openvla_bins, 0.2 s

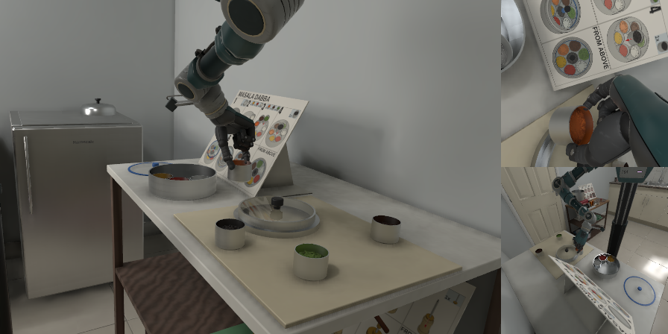R -28 -13 962, 25 97 4, 52 -17 84, 34, tips 15 13 124, 15 80 125, 6 45 63, -10 42 56, -22 41 51. Base. Camera 340, 6 -97 -24

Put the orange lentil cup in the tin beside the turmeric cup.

100 121 150 128 130 129 50 128 128 128 128 128 128 128 128 128 128 128 128 128 128 128 128 128 128
